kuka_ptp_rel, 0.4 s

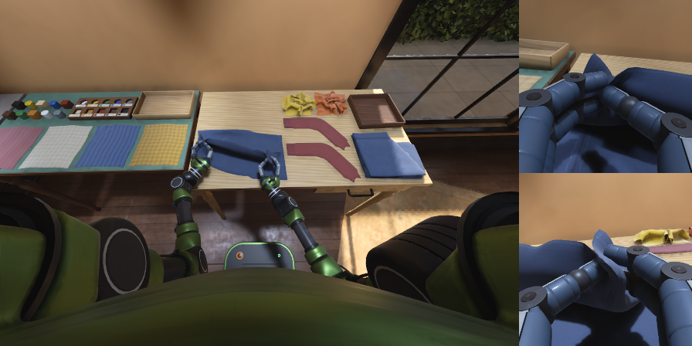R joints -23 -17 94 139 -27 -56, 535 -46 875, 99 1 17, 1 -100 0, 0, tips 0 -6 141, 12 7 144, -12 8 144. L joints 21 -4 87 97 -61 -12, 627 277 873, 100 1 5, 1 -100 0, 0, tips 0 4 141, 12 -6 145, -12 -7 145. Torso joints 578. Base. Head 0 62. Camera 97 0 1565, 47 0 -88, 0 -100 0

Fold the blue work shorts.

R: PTP_REL {A1 0.13, A2 -0.50, A3 0.30, A4 0.03, A5 -0.23, A6 -0.07}
R: GRIP(22.8)
R: SET_thumb({thumb_x 0.0, thumb_y -35.7, thumb_z 17.4})
R: SET_index({index_x 0.0, index_y 32.4, index_z 11.8})
R: SET_middle({middle_x 0.0, middle_y 31.4, middle_z 11.5})
L: PTP_REL {A1 0.45, A2 -0.17, A3 0.18, A4 -0.09, A5 -0.44, A6 0.07}
L: GRIP(20.3)
L: SET_thumb({thumb_x 0.0, thumb_y 28.3, thumb_z 12.4})
L: SET_index({index_x 0.0, index_y -25.4, index_z 8.4})
L: SET_middle({middle_x 0.0, middle_y -26.2, middle_z 9.4})
